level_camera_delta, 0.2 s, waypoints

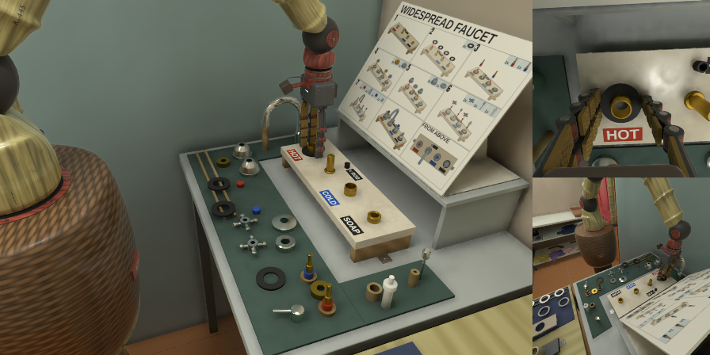R 119 525 952, 0 100 0, 33 0 -94, 54. Camera 599, 0 55 84, 100 1 0

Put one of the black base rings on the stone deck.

R500501500499499500512
